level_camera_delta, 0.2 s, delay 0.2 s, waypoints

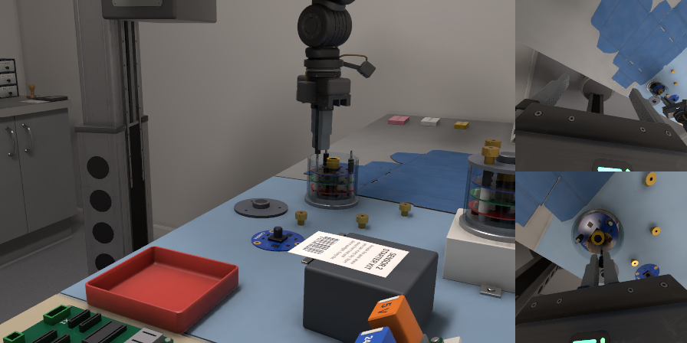R 119 191 923, 1 100 0, 43 0 -90, 10. L 355 -118 1329, 0 100 0, -18 0 -98, 110. Base. Camera 1130, 0 26 97, 100 -1 0

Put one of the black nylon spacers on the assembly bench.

R550480420500543501498 L501500500 B500500501
